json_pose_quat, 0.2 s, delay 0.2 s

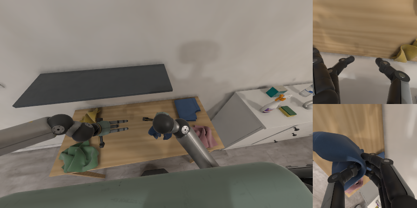R 430 -72 252, 52 -10 -85, 83 -14 53, 5, tips 0 -17 144, 23 0 144, 0 6 148, -23 -1 145. L 447 245 203, 51 -10 -85, 5 99 -9, 50, tips 0 35 145, 23 -102 130, 0 -33 147, -23 -102 129. Base. Head -6 52. Camera 128 -6 803, 61 -7 -79, -10 -99 0
{"right": {"position": [0.430, -0.072, 0.252], "rotation": [0.215, 0.734, 0.620, 0.175], "gripper": 0.005, "thumb": [0.000, -0.017, 0.144], "index": [0.023, 0.000, 0.144], "middle": [0.000, 0.006, 0.148], "ring": [-0.023, -0.001, 0.145]}, "left": {"position": [0.447, 0.245, 0.203], "rotation": [0.267, 0.011, 0.962, -0.051], "gripper": 0.050, "thumb": [0.000, 0.035, 0.145], "index": [0.023, -0.102, 0.130], "middle": [0.000, -0.033, 0.147], "ring": [-0.023, -0.102, 0.129]}, "base": [0.000, 0.000, 0.000], "head": [-0.105, 0.908]}

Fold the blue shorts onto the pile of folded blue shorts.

{"right": {"position": [0.429, -0.073, 0.252], "gripper": 0.000, "thumb": [0.000, 0.007, 0.132], "index": [0.023, -0.009, 0.140], "middle": [0.000, -0.011, 0.139], "ring": [-0.023, -0.011, 0.140]}, "left": {"gripper": 0.051, "index": [0.023, -0.103, 0.129], "ring": [-0.023, -0.103, 0.129]}, "head": [-0.103, 0.906]}
